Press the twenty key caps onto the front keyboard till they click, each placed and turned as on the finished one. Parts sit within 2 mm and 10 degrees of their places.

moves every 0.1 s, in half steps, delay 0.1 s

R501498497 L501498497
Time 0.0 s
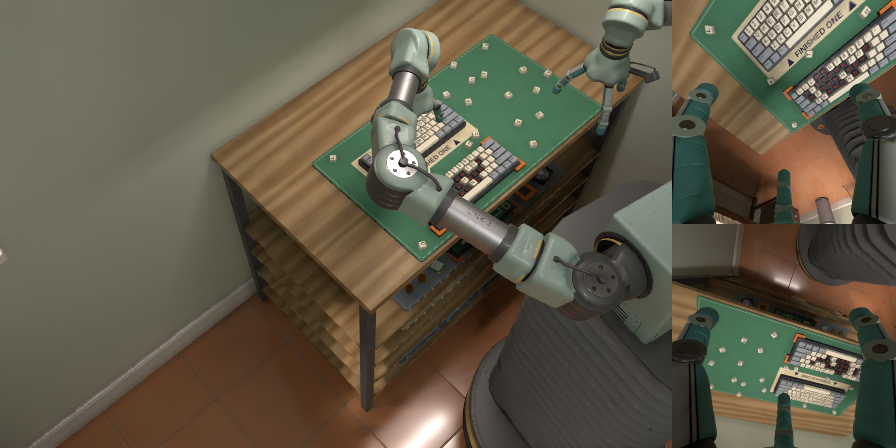C557 R632787511500600500413500450142t500418647i571541647m429541647e698747525 L529789494500600500587500550142t500582647i571459647m429459647e517737424

B501500503
B504499512
B508498525
B512497538
B515497549
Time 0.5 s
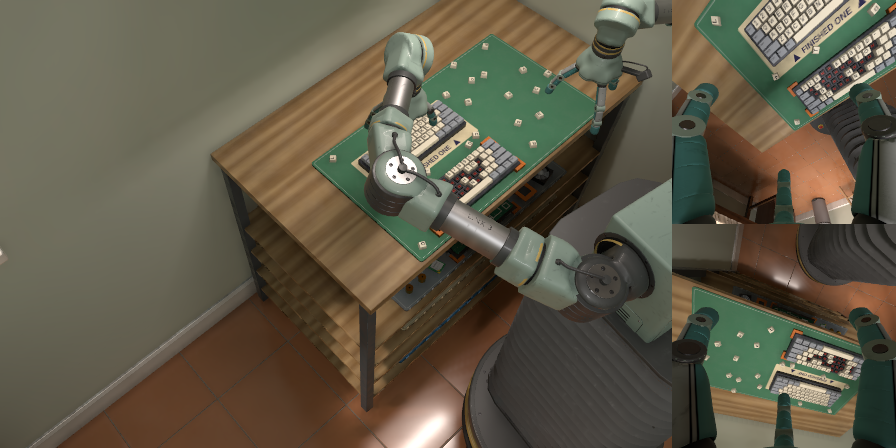C557 R624787513500600500417500445142t500418647i571541647m429541647e689747531 L522789489500600500583500556142t500582647i571459647m429459647e515737419

B518496559
B521495567
B523495573
B524496577
B524496579
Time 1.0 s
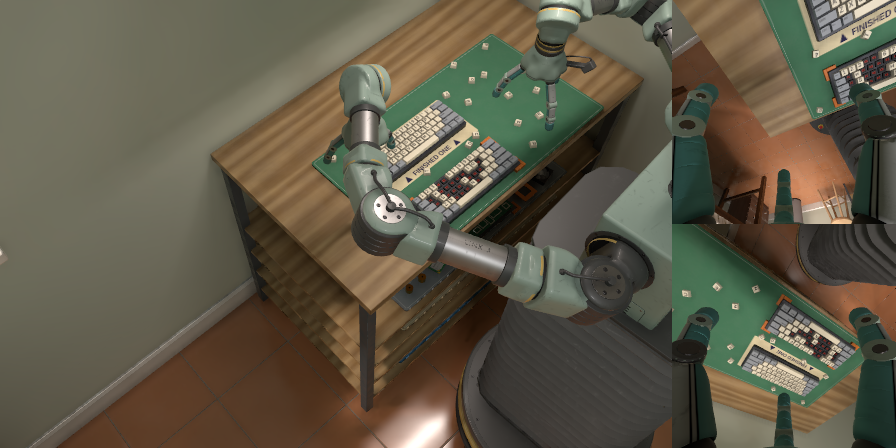C557 R593787515500600500433500426142t500418647i571541647m429541647e651747548 L500789466500600500567500574142t500582647i571459647m429459647e510737396

B524495579
B523495577
B522495572
B520496564
B517496555
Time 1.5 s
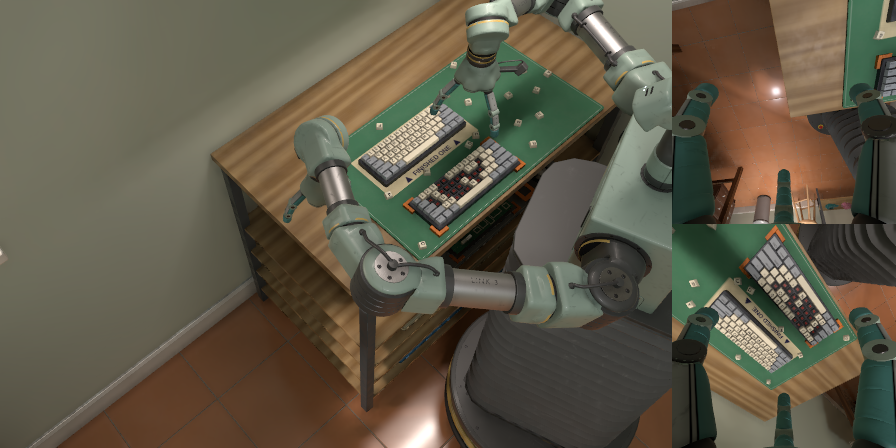C557 R559787507500600500455500411142t500418647i571541647m429541647e606747555 L482789435500600500545500590142t500582647i571459647m429459647e511737371

B514497546
B511498535
B507499522
hold
hold
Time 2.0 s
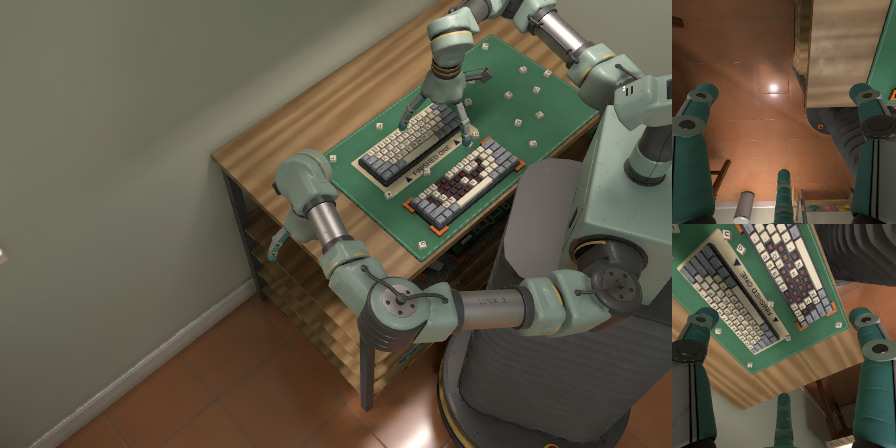C557 R545787501500600500466500406142t500418647i571541647m429541647e588747554 L477790421500600500534500594142t500582647i571459647m429459647e513737360

hold
R501498506501504497500t500508500i493496500m507496500 L506496487 B500500501
R495498512500508493500t500512500i490494500m510494500 L510500469
R491498521499516487500t500511500i490494500m510494500 L517500434
R489496529500522479500t500508499i491495499m509495499 L528500405
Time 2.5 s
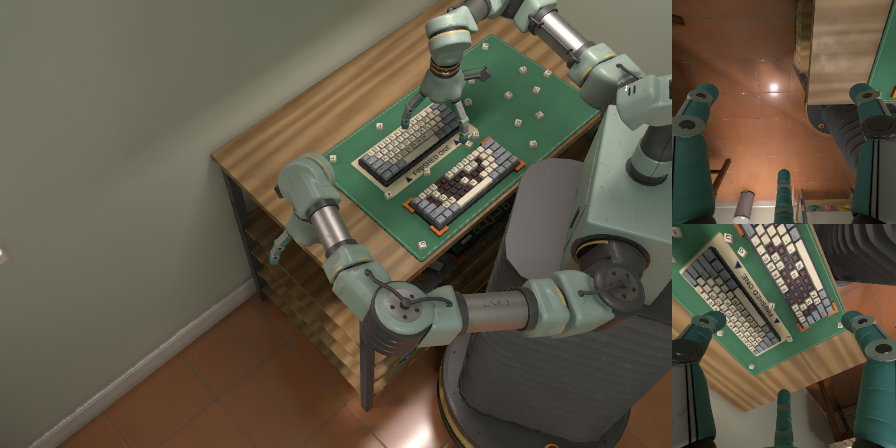C557 R545787503504600500462501408125t500429647i561535647m439535647e587746554 L479789417500600500534500594142t500582647i571459647m429459647e514737356

R489496541502530476500t500506500i491495500m509495500 L538496378
R488494546503534473500t500505500i491495500m509495500 L543496364
R487496549503536470500t500506500i490494500m510494500 L545496358
R486496552505536469500t500507500i490494500m510494500 L545498358
R486498552508536470500t500508500i490494500m510494500 L543498359
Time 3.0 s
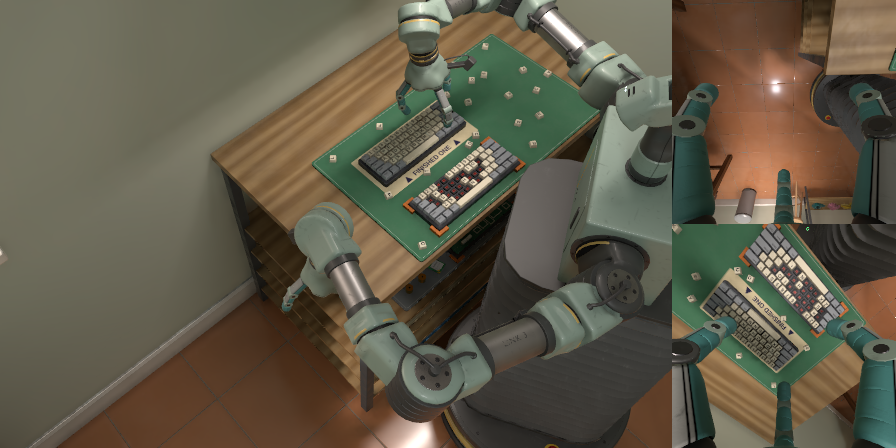C557 R543787513524597498442513420097t500439647i547527647m453527647e586742552 L487789388500600500534500594142t500582647i571459647m429459647e525738329

R486498552509536472500t500508500i490494500m510494500 L543498359
R487498549509536472500t500508500i490494500m510494500 L543498366
R488496544511532475500t500508500i490494500m511494500e472464468 L539498380
R492496535510524481500t500508500i489494500m511494500e476466470 L530498408
R495496524506516487500t500511500i489494500m511494500e481472476 L522496439
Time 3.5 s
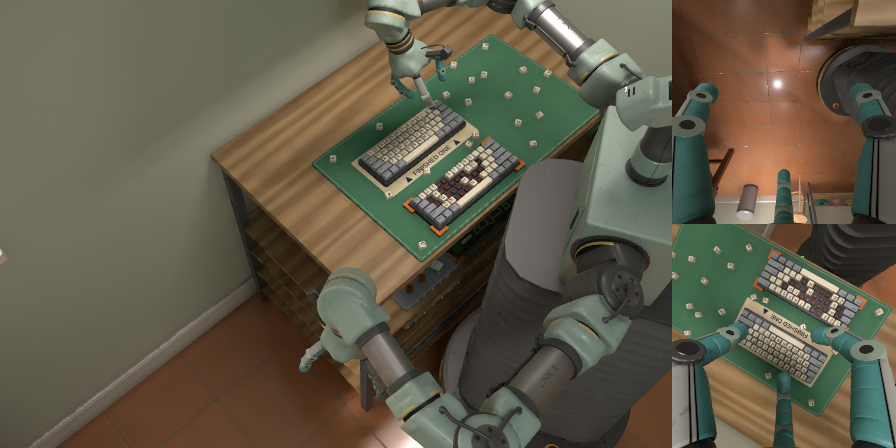C557 R540786523543590496428531438066t500452647i532519647m468518647e582735547 L496790361500600500534500594142t500582647i571459647m429459647e542743308

Rt500512500i494497500m505497500 L512496470
Rt500512500i495497500m505497500 L507496489
Rt500512500i497498500
Rt500503499i495497498m505497498
R503498501t500512496i483490493m518490493
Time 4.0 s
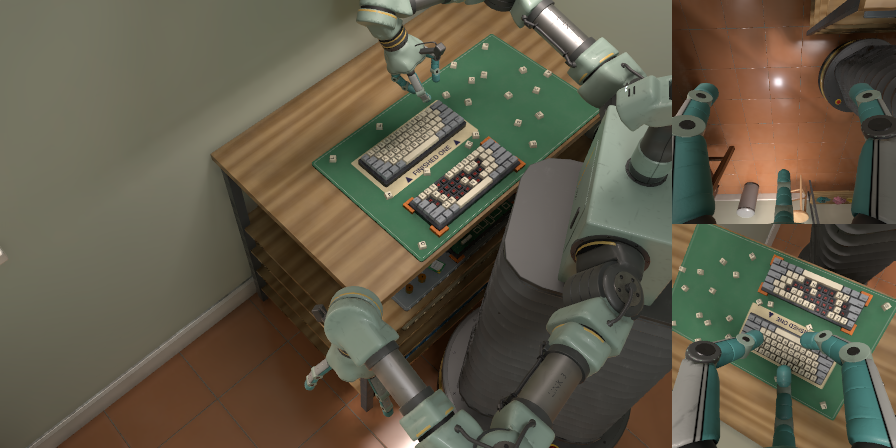C557 R539786524545589495427534441041t500468647i524514647m476514647e581733546 L497789357500600500534500594142t500582647i571459647m429459647e544744306

Rt500503500i499499500m501499500
Rt500511497i489494495m511494495
Rt500499502i508505503m492505503 L504494502
hold
hold
